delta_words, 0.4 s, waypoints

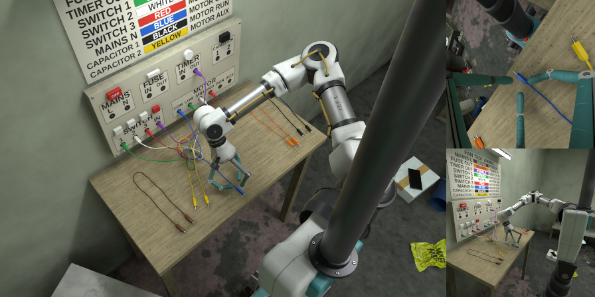R 70 1021 592, 38 86 -35, -63 52 58, 32, tips 0 -23 167, 19 11 168, -20 11 168. Base. Camera 1036, 1 80 60, 100 -1 0

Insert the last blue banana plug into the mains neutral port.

R right 5 down 11 near 5 cw 1 close 6t500504500i496498500m504498500 B500500500
